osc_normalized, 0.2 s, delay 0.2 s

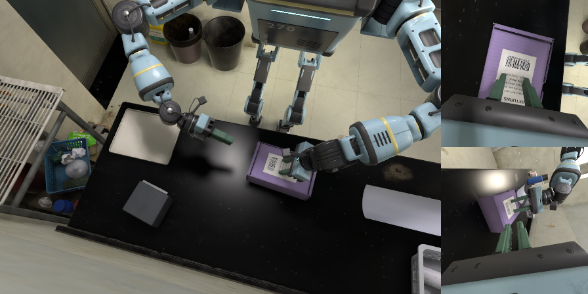R 518 -122 155, 6 94 -34, 3 34 94, 13. L 533 76 85, -2 -43 -90, -100 7 -1, 35. Base. Camera 845 -9 941, -35 -16 -92, -28 96 -5

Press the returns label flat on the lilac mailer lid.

[0.000, 0.000, 0.000, 0.000, 0.000, 0.000, 0.76, -0.005, -0.052, -0.070, 0.000, 0.000, 0.000, 0.36, 0.000, 0.000, 0.000]
